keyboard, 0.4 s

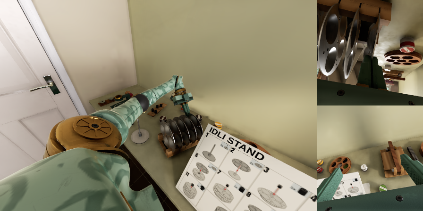R 455 83 -157, 63 50 60, 69 -1 -72, 110. L 172 392 483, 29 71 -64, 92 -1 40, 1. Base. Head 59 34. Camera 537, 0 56 83, 100 0 0

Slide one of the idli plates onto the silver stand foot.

L> a1 r37 x1
